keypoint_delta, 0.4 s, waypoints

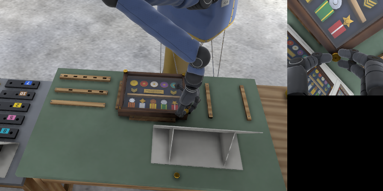R 224 1031 731, 1 100 0, 70 -1 71, 13, tips 0 -19 158, 15 17 159, -15 17 160. Base. Camera 1094, 1 78 63, 100 -1 0

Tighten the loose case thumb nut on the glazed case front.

R501500502501499524495500478t500505498i500498498m500495498 B500500500
